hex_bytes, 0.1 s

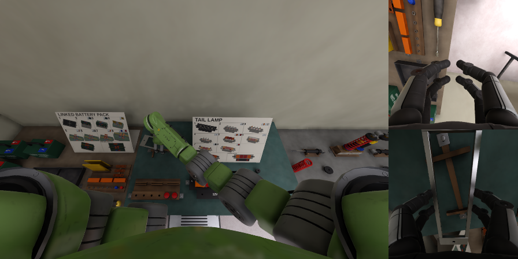R -190 751 373, -2 100 2, -23 2 -97, 73, tips 19 -45 147, 18 45 146, -18 44 147, -18 -45 147. L -585 694 -12, -15 99 0, 14 2 -99, 10, tips 18 13 146, 18 -13 146, -18 -13 146, -18 13 146. Base. Head 0 57. Camera 818, 0 84 54, 100 0 0

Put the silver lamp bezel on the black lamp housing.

8167F97A87FF7FA8F2894800800800800800800800800800800800800800800800800800800EAE800800800800800800800800800800800800800800800800800
